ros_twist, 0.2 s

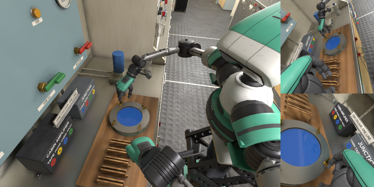R 518 -164 64, 0 -1 -100, 65 76 0, 23, tips 15 21 124, 14 76 125, 6 43 74, -10 40 66, -21 39 59. L 365 254 220, 0 0 -100, -46 89 0, 25, tips 15 -27 124, 23 -67 126, 6 -68 125, -10 -40 66, -22 -39 59. Base. Camera 366 493 722, 8 -73 -68, -99 -14 4

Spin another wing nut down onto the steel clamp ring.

right_twist: {linear: {x: -0.025, y: 0.052, z: 0.000}, angular: {x: 0.02, y: 0.02, z: 0.00}}
right_gripper: {position: 0.019}
right_thumb: {thumb_x: 0.000, thumb_y: 0.000, thumb_z: 0.000}
right_index: {index_x: 0.001, index_y: -0.009, index_z: -0.001}
right_middle: {middle_x: 0.000, middle_y: 0.000, middle_z: 0.000}
right_ring: {ring_x: 0.000, ring_y: 0.000, ring_z: 0.000}
right_little: {little_x: 0.000, little_y: 0.000, little_z: 0.000}
left_twist: {linear: {x: 0.000, y: 0.000, z: 0.000}, angular: {x: 0.00, y: 0.00, z: 0.00}}
left_gripper: {position: 0.025}
left_thumb: {thumb_x: 0.000, thumb_y: 0.000, thumb_z: 0.000}
left_index: {index_x: 0.000, index_y: 0.000, index_z: 0.000}
left_middle: {middle_x: 0.000, middle_y: 0.000, middle_z: 0.000}
left_ring: {ring_x: 0.000, ring_y: 0.000, ring_z: 0.000}
left_little: {little_x: 0.000, little_y: 0.000, little_z: 0.000}
cmd_vel: {linear: {x: 0.000, y: 0.000}, angular: {z: 0.00}}
